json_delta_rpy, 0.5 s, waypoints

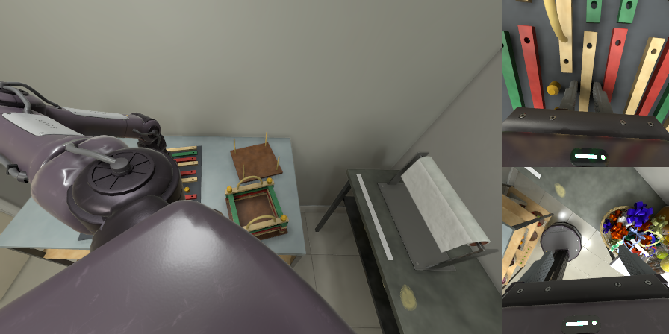R 380 -342 415, 0 0 -100, 0 -100 0, 110. L 146 612 20, 0 0 -100, 53 85 0, 26. Base. Head 50 52. Camera 100 59 693, 39 47 -79, 77 -64 0

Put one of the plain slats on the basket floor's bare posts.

{"right": {"position": {"x": 0.7, "y": 0.7, "z": 0.0}, "rotation": {"roll": 0.1, "pitch": 0.0, "yaw": 0.0}}, "left": {"position": {"x": 0.0, "y": 0.0, "z": -0.1}, "rotation": {"roll": -0.2, "pitch": 0.1, "yaw": 0.4}, "grip": 0.00}, "base": {"forward": 0.0, "left": -0.2, "turn_left": 0.0}, "head": {"pan": -0.1, "tilt": 0.0}}
